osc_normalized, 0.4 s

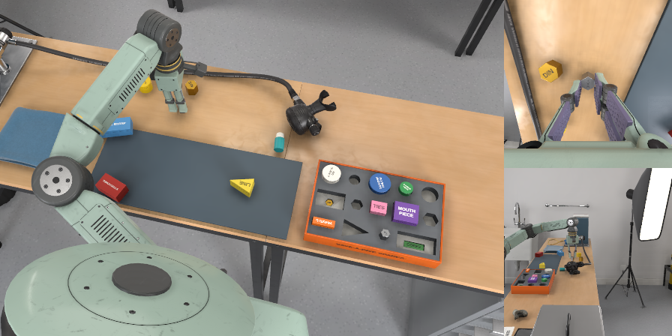R 722 208 38, 0 0 -100, -99 -16 0, 21. Camera 88 -147 1000, 45 12 -89, 22 -98 -2

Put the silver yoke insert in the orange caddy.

[0.000, 0.000, 0.038, 0.000, 0.000, 0.000, 0.81]
